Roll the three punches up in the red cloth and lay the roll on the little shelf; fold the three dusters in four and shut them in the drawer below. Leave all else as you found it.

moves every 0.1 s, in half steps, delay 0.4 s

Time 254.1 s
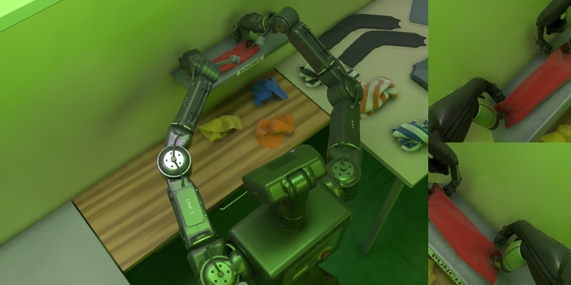C557 R508821565480597516424475560026t515526624i524567625m506568625r490541566l479539560e584819500 L466822532490597524538526411026t515474624i523433626m507433625r490460566l478461560e456797426

R514468496502490501500 L494468474500518500500e471486482
R521472496500486500500 L488476468498524499500e458482472
R525476491499482497500 L486478460498524499500
R536476488499480497500 L485480450498524499500
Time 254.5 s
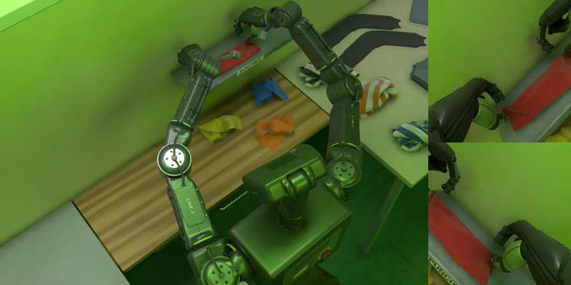C557 R510812565478596517424472559026t515526624i524567625m506568625r490541566l479539560e583815500 L466812530489596527537529412026t515474624i523433626m507433625r490460566l478461560e455791424

R542480487498478499500 L486484444498524499500
R547482485498478499500 L482486437498524499500
R550484485499480497500 L480488434498524499500
R550488485499482497500 L480490434498522499500
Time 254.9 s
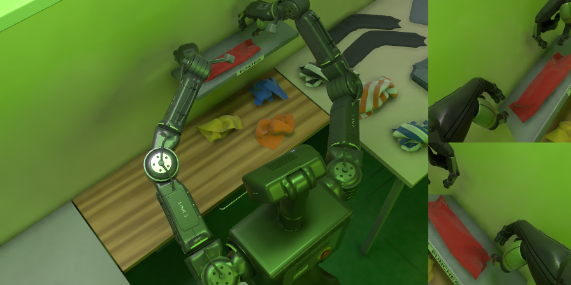C557 R514807564477596515418473550026t515526624i524567625m506568625r490541566l479539560e584812500 L464808523493596527522528407026t515474624i523433626m507433625r490460566l478461560e443789417

R547490485500484500500 L481494439497518498500
R539494488500488500500 L486496448497514498500
R531496490498492499500 L489498462498510499500
R516498493 L494498478500506500500
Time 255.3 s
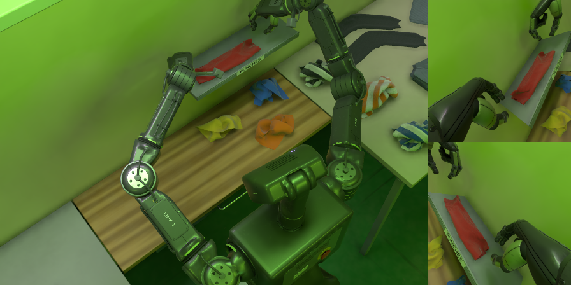C557 R525804562476597510411474536026t515526624i524567625m506568625r490541566l479539560e587810499 L460805510498596527505527404026t515474624i523433626m507433625r490460566l478461560e430791407

R505498496500498500500
hold
hold
L500496496
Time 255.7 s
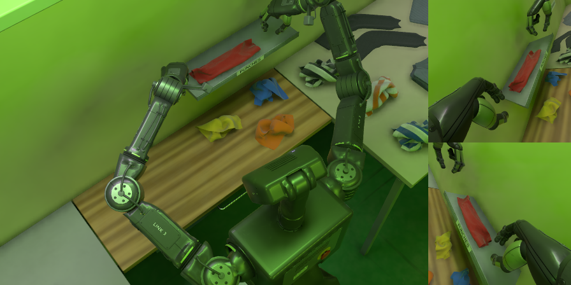C557 R533803560475597508408474529026t515526624i524567625m506568625r490541566l479539560e589810498 L458805501501596526497526404026t515474624i523433626m507433625r490460566l478461560e424793401

R498496495
hold
R498496495 L500496496
hold
